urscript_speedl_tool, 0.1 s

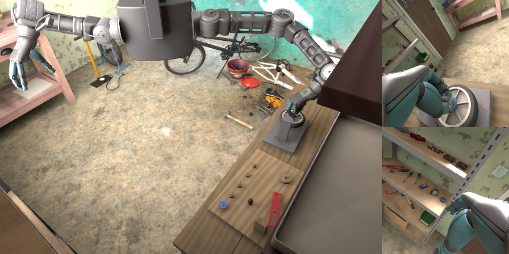R -561 479 757, 12 99 -8, -49 -1 -87, 96, tips 15 -12 123, 21 106 124, 4 106 125, -13 107 122. L 421 790 864, -1 100 0, 99 1 16, 9, tips 16 -36 124, 25 -61 126, 6 -58 125, -10 -43 56. Base. Camera 882, -4 70 71, 100 6 0

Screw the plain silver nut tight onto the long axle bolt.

speedl(in_tool([0.000, 0.000, 0.000, 0.00, 0.00, 0.00]), a=5) # right
rq_move(0) # right
set_thumb([0.000, 0.000, 0.000]) # right
set_index([0.000, 0.000, 0.000]) # right
set_middle([0.000, 0.000, 0.000]) # right
set_ring([0.000, 0.000, 0.000]) # right
speedl(in_tool([-0.001, 0.000, -0.005, 0.00, 0.01, 1.33]), a=5) # left
rq_move(255) # left
set_thumb([0.000, 0.000, 0.000]) # left
set_index([0.000, 0.000, 0.000]) # left
set_middle([0.000, 0.000, 0.000]) # left
set_ring([0.000, 0.000, 0.000]) # left
set_base([0.000, 0.000, 0.00])
